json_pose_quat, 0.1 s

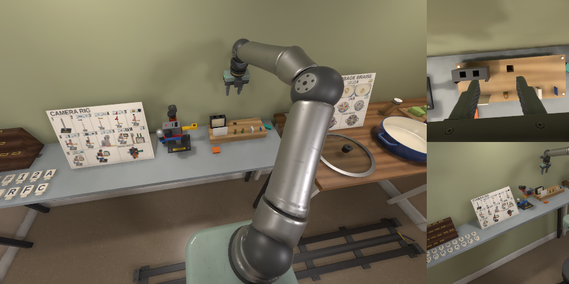R 693 -84 270, 26 0 -97, -1 -100 0, 49. Base. Camera 8 136 721, 64 -11 -76, -17 -99 0
{"arm": {"position": [0.693, -0.084, 0.270], "rotation": [0.001, 0.991, -0.003, 0.130], "gripper": 0.049}, "base": [0.000, 0.000, 0.000]}

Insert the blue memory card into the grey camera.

{"arm": {"position": [0.693, -0.083, 0.270]}, "base": [-0.001, -0.043, 0.002]}
